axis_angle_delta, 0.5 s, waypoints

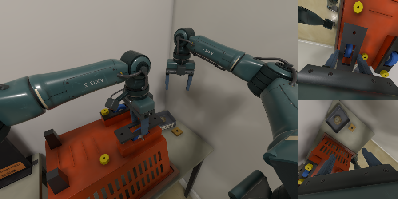R 517 -400 367, 0 1 -100, -54 -84 0, 83. L 406 -160 339, 0 -1 -100, 99 12 -1, 55. Base. Camera 108 -41 663, 73 -38 -57, -46 -89 0

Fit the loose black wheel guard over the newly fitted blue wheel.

left position: 0.0 0.0 -0.7; rotation: 0.61 -0.34 0.72 0.7; gripper: 5.1
base: 0.0 0.0 0.0
